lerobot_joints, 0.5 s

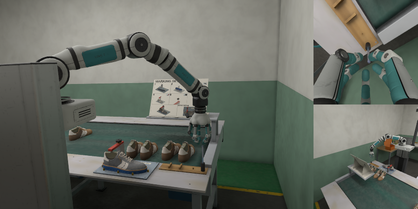R joints 42 68 62 1 51 48, 563 -454 173, 0 2 -100, -1 -100 -2, 30, tips 0 -23 147, 22 -7 147, 14 18 147, -13 18 147, -22 -7 147. Torso joints 892. Base. Camera -626 -634 578, 93 32 -17, 32 -95 -5
{"j1.pos": 42.3, "j2.pos": 68.1, "j3.pos": 61.6, "j4.pos": 0.8, "j5.pos": 50.9, "j6.pos": 47.6, "grip.pos": 19, "thumb_x.pos": 0.0, "thumb_y.pos": -22.9, "thumb_z.pos": 146.5, "index_x.pos": 21.8, "index_y.pos": -7.1, "index_z.pos": 146.9, "middle_x.pos": 13.5, "middle_y.pos": 18.4, "middle_z.pos": 146.9, "ring_x.pos": -13.5, "ring_y.pos": 18.4, "ring_z.pos": 146.8, "little_x.pos": -22.1, "little_y.pos": -7.1, "little_z.pos": 146.6, "t1.pos": 891.6, "forward.pos": 0.0, "left.pos": 0.0, "turn_left.pos": 0.0}

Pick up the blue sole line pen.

{"j1.pos": 43.1, "j2.pos": 70.7, "j3.pos": 58.1, "j4.pos": 0.4, "j5.pos": 51.0, "j6.pos": 47.4, "grip.pos": 19, "thumb_x.pos": 0.0, "thumb_y.pos": -23.3, "thumb_z.pos": 146.5, "index_x.pos": 21.7, "index_y.pos": -7.0, "index_z.pos": 147.0, "middle_x.pos": 14.1, "middle_y.pos": 18.8, "middle_z.pos": 146.9, "ring_x.pos": -14.2, "ring_y.pos": 18.7, "ring_z.pos": 147.0, "little_x.pos": -22.7, "little_y.pos": -7.5, "little_z.pos": 146.8, "t1.pos": 891.7, "forward.pos": -0.1, "left.pos": 0.2, "turn_left.pos": 0.0}
